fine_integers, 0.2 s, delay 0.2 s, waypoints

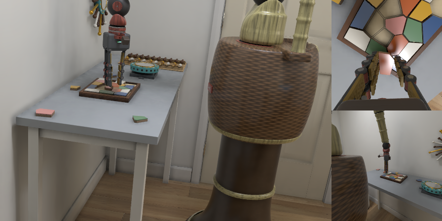R 565 -67 72, 0 0 -100, -91 -41 0, 33. Base. Camera 601 1467 457, -15 -94 -30, -99 13 10
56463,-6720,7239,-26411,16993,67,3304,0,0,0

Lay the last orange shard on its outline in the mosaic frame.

60040,-11504,6989,-21333,23041,37,3054,3,19,1
